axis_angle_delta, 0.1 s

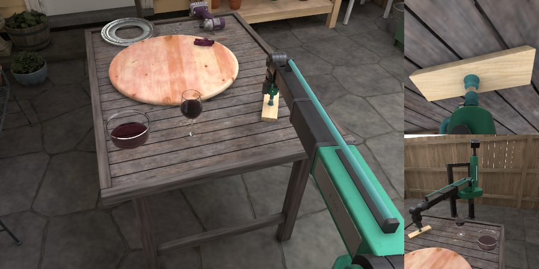R 523 -718 19, 0 0 -100, -28 96 0, 0. Camera 220 409 869, 36 -65 -67, -88 -48 -1

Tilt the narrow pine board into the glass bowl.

position: 0.1 0.0 0.4; rotation: 0.87 0.40 -0.27 0.1
